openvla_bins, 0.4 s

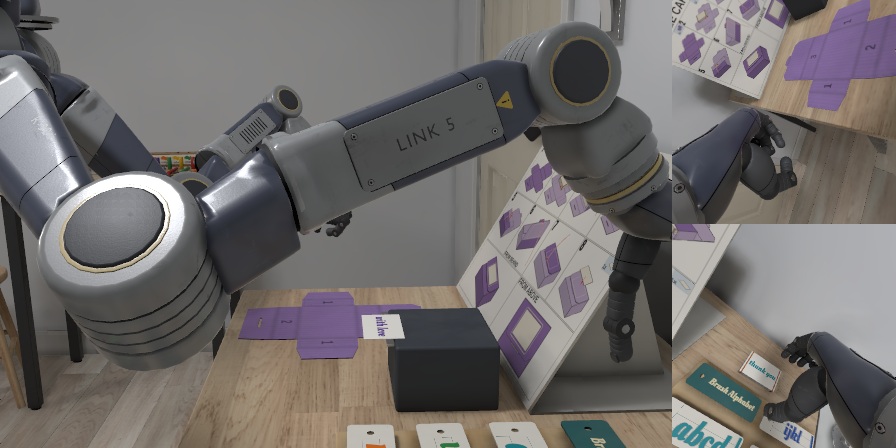R 266 92 549, 3 97 23, 100 -5 7, 71, tips 15 4 124, 21 90 126, 4 91 125, -12 91 122, -28 93 108. L -19 20 1225, 2 94 35, -77 -21 60, 6, tips 17 -31 106, 18 -61 107, 6 -43 74, -10 -40 66, -22 -39 60. Base. Camera 363, -2 -97 -22

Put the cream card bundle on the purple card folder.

156 166 142 129 130 128 192 128 128 128 128 128 128 128 128 128 128 128 128 128 128 128 128 128 128 128 128 128 13 128 127 129 127 125 130 128 128 128 128 128 129 128 128 129 128 128 128
